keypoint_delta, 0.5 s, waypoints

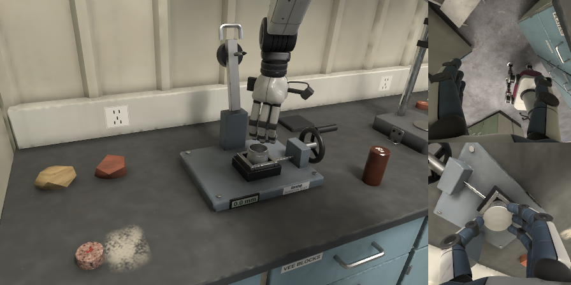R 141 352 733, 0 100 -2, -38 -2 -93, 50, tips 0 -38 145, 23 22 147, 0 30 147, -23 21 147. L -224 301 45, 1 100 0, 37 0 93, 126, tips 0 76 145, 23 -74 147, 0 -74 147, -23 -74 147. Camera 503, 2 47 88, 100 -3 0

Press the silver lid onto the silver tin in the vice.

R487502506492501487503501515t500510498i500495499m500495499r500495499 L500500500
